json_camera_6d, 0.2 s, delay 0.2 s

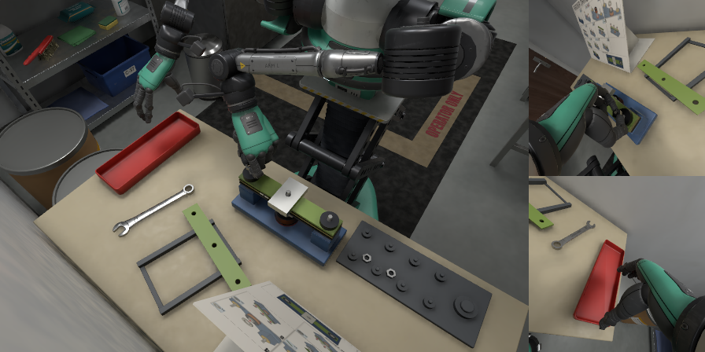R -259 -182 876, 4 60 80, -74 55 -38, 96, tips 15 -12 123, 21 106 124, 4 106 125, -13 107 122, -28 104 102. L -27 -16 726, 3 59 80, -44 -72 54, 4, tips 23 -33 106, 18 -59 108, 6 -45 63, -10 -43 56, -22 -42 51. Base. Camera 1542, -3 -60 -80
{"right": {"position": [-0.259, -0.182, 0.876], "rotation": [0.671, 0.574, -0.470, -0.741, 0.555, -0.379], "gripper": 0.096, "thumb": [0.015, -0.012, 0.123], "index": [0.021, 0.106, 0.124], "middle": [0.004, 0.106, 0.125], "ring": [-0.013, 0.107, 0.122], "little": [-0.028, 0.104, 0.102]}, "left": {"position": [-0.027, -0.016, 0.726], "rotation": [-0.898, 0.368, -0.241, -0.439, -0.716, 0.543], "gripper": 0.004, "thumb": [0.023, -0.033, 0.106], "index": [0.018, -0.059, 0.108], "middle": [0.006, -0.045, 0.063], "ring": [-0.010, -0.043, 0.056], "little": [-0.022, -0.042, 0.051]}, "base": [0.000, 0.000, 0.000]}

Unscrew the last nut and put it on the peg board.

{"right": {"position": [-0.259, -0.182, 0.876], "rotation": [0.671, 0.574, -0.470, -0.741, 0.555, -0.379], "gripper": 0.096, "thumb": [0.015, -0.012, 0.123], "index": [0.021, 0.106, 0.124], "middle": [0.004, 0.106, 0.125], "ring": [-0.013, 0.107, 0.122], "little": [-0.028, 0.104, 0.102]}, "left": {"position": [-0.014, -0.024, 0.699], "rotation": [-0.929, 0.313, -0.196, -0.368, -0.742, 0.560], "gripper": 0.000, "thumb": [0.022, -0.044, 0.101], "index": [0.020, -0.049, 0.102], "middle": [0.006, -0.044, 0.063], "ring": [-0.010, -0.043, 0.056], "little": [-0.021, -0.042, 0.051]}, "base": [0.000, 0.000, 0.000]}
